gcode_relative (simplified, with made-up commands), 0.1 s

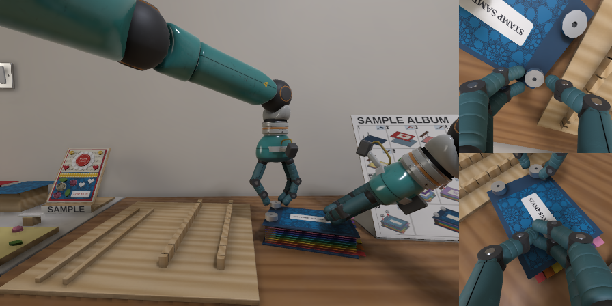R 625 134 63, 14 76 -63, 98 -18 1, 0, tips 0 -5 145, 12 4 146, -12 3 146. L 654 266 67, 1 -1 -100, -75 66 -1, 26, tips 0 21 145, 12 -22 146, -12 -21 146. Base. Head 36 4. Camera 172 53 212, 81 58 -8, 58 -81 0

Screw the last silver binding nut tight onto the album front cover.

T2 G91 G1 X0.0 Y0.0 Z0.0 A0.0 B0.0 C0.0 S17.7
T2 M100 (thumb) 0.0 -1.8 0.0
T2 M100 (index) 0.0 1.4 0.0
T2 M100 (middle) 0.0 1.6 0.0
